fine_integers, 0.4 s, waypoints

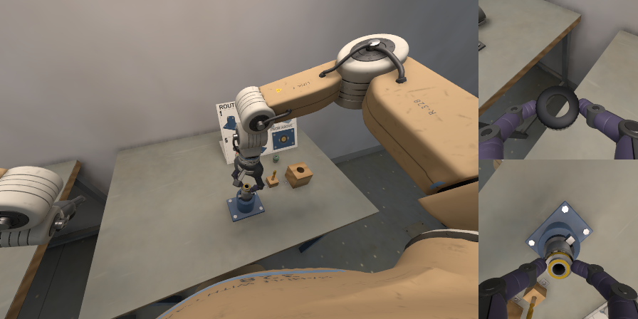R 374 -140 161, 0 0 -100, 72 70 1, 26, tips 0 -21 146, 0 22 146. L 422 402 200, 54 45 -71, 64 -77 0, 42, tips 0 29 145, 0 -30 146. Base. Head -17 48. Camera 92 -22 645, 64 -20 -75, -30 -95 0
37420,-14041,16061,12228,28910,90,2650,0,-2120,14582,0,2190,14569,42214,40169,20035,-25207,-9193,-10465,4202,0,2891,14513,0,-2971,14604,0,0,0,-3050,8377

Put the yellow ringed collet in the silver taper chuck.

37299,-14087,15873,12237,28949,14,4263,0,-3177,14592,0,3176,14680,42213,40180,20059,-25209,-9193,-10464,2751,0,-277,13254,0,1817,12008,-1,-1,0,-3047,8377
